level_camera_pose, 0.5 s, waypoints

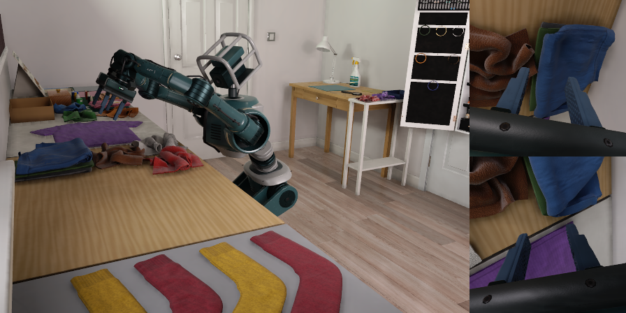R -542 331 1728, -45 87 -18, -80 -49 -34, 46. L -464 332 1555, -44 87 -21, -82 -48 -30, 46. Base. Camera 1337, 0 30 95, 100 -1 0
R364583682455587482420451466046 L384583639456587479418452470046 B500500500

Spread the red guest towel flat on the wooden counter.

R365583682454587481420450466046 L384583639455587479418451470046 B461539465
